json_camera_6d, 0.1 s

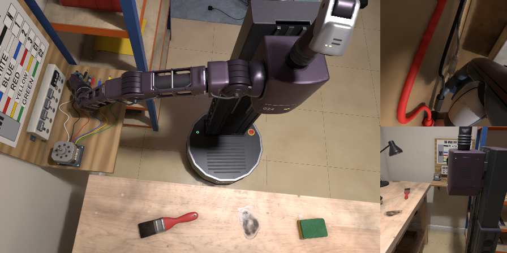R -454 -215 1095, 15 -64 75, -98 -21 2, 15, tips 12 21 104, 12 59 104, 6 37 61, -8 34 53, -18 33 49. Base. Camera 998, 6 -32 -94
{"arm": {"position": [-0.454, -0.215, 1.095], "rotation": [-0.144, 0.735, 0.663, -0.978, -0.209, 0.019], "gripper": 0.015, "thumb": [0.012, 0.021, 0.104], "index": [0.012, 0.059, 0.104], "middle": [0.006, 0.037, 0.061], "ring": [-0.008, 0.034, 0.053], "little": [-0.018, 0.033, 0.049]}, "base": [0.000, 0.000, 0.000]}

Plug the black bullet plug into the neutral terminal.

{"arm": {"position": [-0.454, -0.215, 1.095], "rotation": [-0.144, 0.736, 0.662, -0.978, -0.209, 0.020], "gripper": 0.000, "thumb": [0.016, 0.055, 0.091], "index": [0.017, 0.029, 0.092], "middle": [0.006, 0.037, 0.058], "ring": [-0.008, 0.034, 0.051], "little": [-0.017, 0.034, 0.047]}, "base": [0.000, 0.000, 0.000]}
